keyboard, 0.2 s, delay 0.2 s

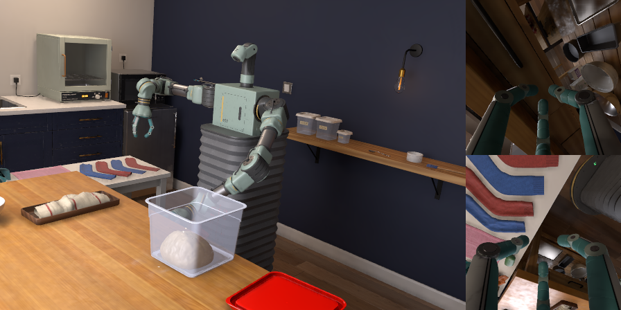R -428 542 2331, -9 99 -10, 70 -2 -71, 54, tips 0 -35 147, 30 17 146, -30 17 147. L -224 784 1689, -66 34 -67, 24 94 24, 21, tips 0 19 147, 16 -9 147, -15 -9 147. Base. Camera 1579, 2 25 97, 100 -9 0

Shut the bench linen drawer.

R> z11 thumb 0 -2 0 index 2 2 0 middle -3 1 0 L> d9 r6 w8 i1 l1 z16 thumb 0 4 0 index 3 -2 0 middle -3 -1 0
